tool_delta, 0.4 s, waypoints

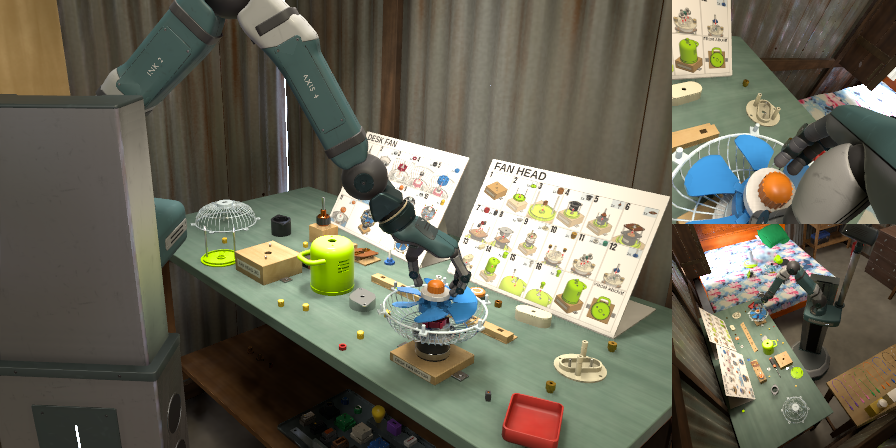R 175 455 970, 9 97 22, 93 0 -37, 47, tips 15 17 124, 21 77 125, 4 81 125. Base. Camera 615, 0 33 94, 100 0 0

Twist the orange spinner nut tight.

R501500500502483477498t500500500i500500500m500496500 B500500500
